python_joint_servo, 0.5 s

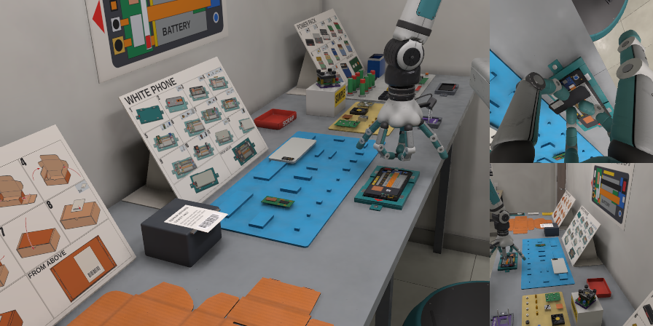R joints -22 18 141 1 21 -51, 366 126 59, 0 1 -100, 30 95 0, 23, tips 0 -19 132, 101 -33 138, 12 16 132, -11 16 132, -102 -33 138. Torso joints 705. Base. Camera 519 1361 576, 16 -90 -39, -99 -15 -6
arm.servo_j([-0.384, 0.322, 2.454, 0.019, 0.364, -0.898])
arm.gripper.move(0.023)
arm.move_thumb(0.000, -0.019, 0.132)
arm.move_index(0.101, -0.033, 0.138)
arm.move_middle(0.012, 0.016, 0.132)
arm.move_ring(-0.011, 0.016, 0.132)
arm.move_little(-0.102, -0.033, 0.138)
torso.move(0.705)
base.move(0.000, 0.000, 0.000)

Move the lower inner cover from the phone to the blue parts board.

arm.servo_j([-0.385, 0.317, 2.453, 0.019, 0.373, -0.896])
arm.gripper.move(0.021)
arm.move_thumb(0.000, -0.018, 0.131)
arm.move_index(0.100, -0.033, 0.139)
arm.move_middle(0.011, 0.015, 0.131)
arm.move_ring(-0.011, 0.015, 0.131)
arm.move_little(-0.101, -0.033, 0.139)
